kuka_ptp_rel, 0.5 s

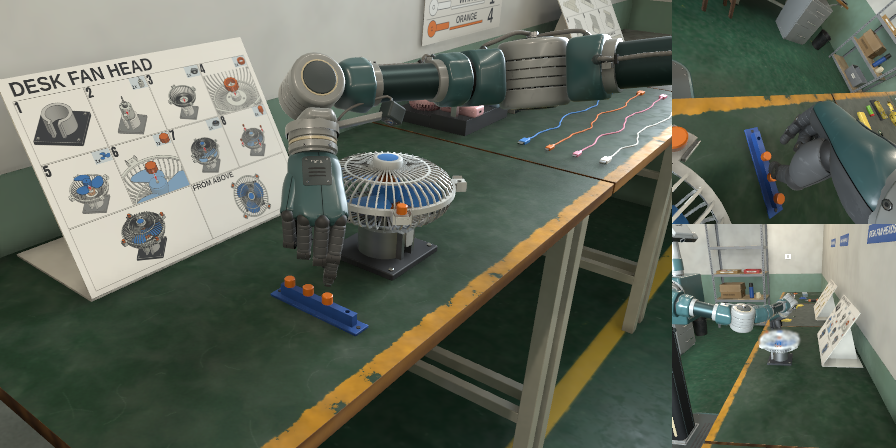R joints 75 -2 -81 62 108 -81 -76, 471 201 71, 1 0 -100, -72 69 0, 15, tips 15 26 125, 15 69 125, 6 43 74, -10 40 66, -21 39 60. Torso joints 630. Base. Camera -6 750 478, 58 -69 -43, -76 -65 2

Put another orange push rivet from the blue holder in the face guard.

PTP_REL {A1 -0.55, A2 -0.20, A3 -4.47, A4 -1.48, A5 2.12, A6 3.51, A7 -2.70}
GRIP(15.5)
